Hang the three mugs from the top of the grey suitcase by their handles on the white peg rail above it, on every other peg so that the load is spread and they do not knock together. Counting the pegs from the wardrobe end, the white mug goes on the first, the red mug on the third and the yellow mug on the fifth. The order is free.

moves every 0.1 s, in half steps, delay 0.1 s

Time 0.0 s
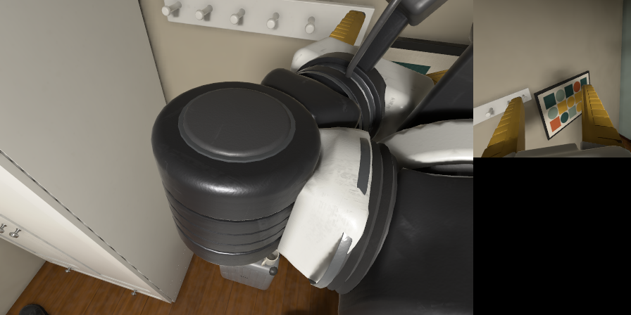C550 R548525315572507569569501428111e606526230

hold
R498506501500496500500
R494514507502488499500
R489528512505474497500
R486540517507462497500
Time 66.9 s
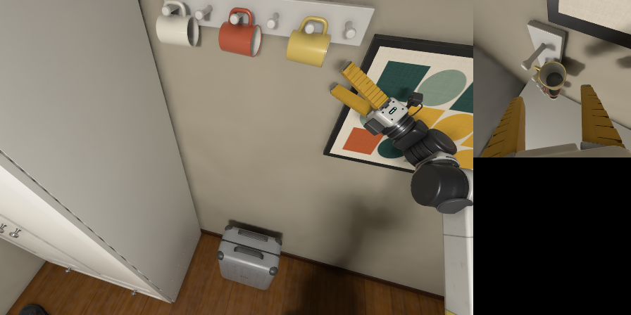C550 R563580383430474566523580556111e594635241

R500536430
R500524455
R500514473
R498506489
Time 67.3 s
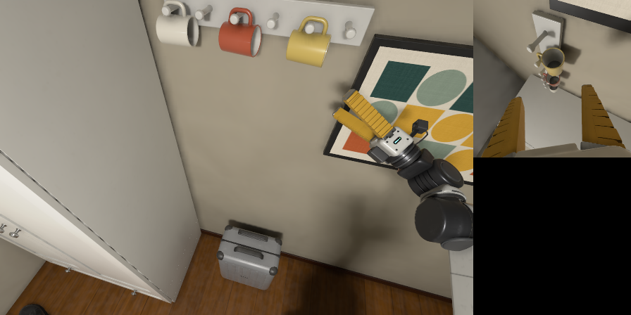C550 R564587369430474566523580556111e591635223

hold
hold
hold
hold
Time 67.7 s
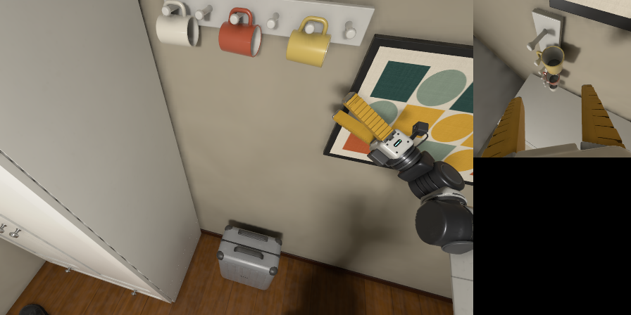C550 R563587369430474566523580556111e591636222

hold
hold
hold
hold
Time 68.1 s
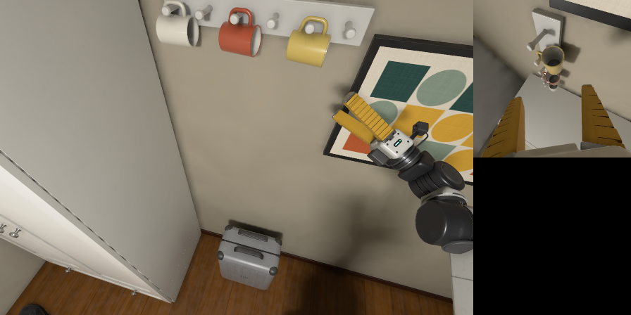C550 R563587369430474566523580556111e591636222

hold
hold
hold
hold
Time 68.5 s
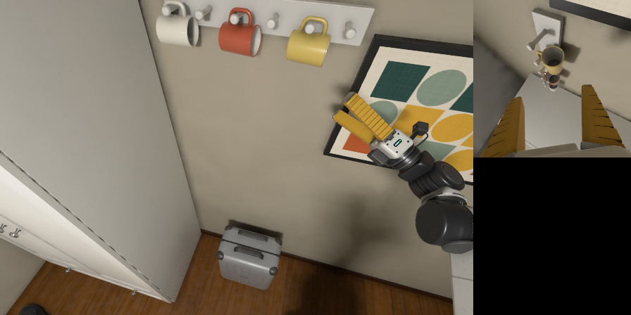C550 R563587369430474566523580556111e591636222

done
